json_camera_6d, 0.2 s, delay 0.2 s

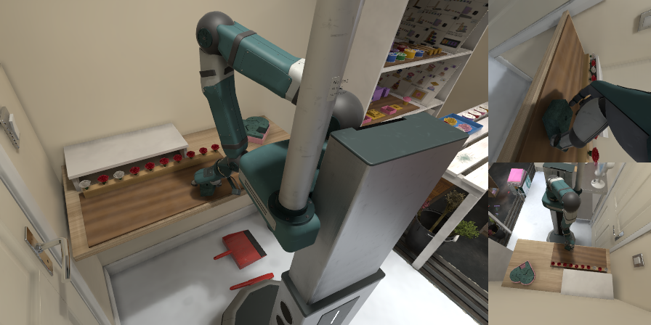R -141 84 998, -7 37 93, -100 -1 -7, 46, tips 15 5 124, 15 88 125, 7 43 74. Base. Camera 734, 6 -79 -61
{"arm": {"position": [-0.141, 0.084, 0.998], "rotation": [0.016, 0.928, -0.372, -0.997, -0.012, -0.072], "gripper": 0.046, "thumb": [0.015, 0.005, 0.124], "index": [0.015, 0.088, 0.125], "middle": [0.007, 0.043, 0.074]}, "base": [0.000, 0.000, 0.000]}

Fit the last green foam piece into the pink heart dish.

{"arm": {"position": [-0.141, 0.084, 0.998], "rotation": [0.014, 0.927, -0.374, -0.997, -0.014, -0.072], "gripper": 0.028, "thumb": [0.015, 0.018, 0.124], "index": [0.016, 0.075, 0.125], "middle": [0.007, 0.043, 0.074]}, "base": [0.000, 0.000, 0.000]}
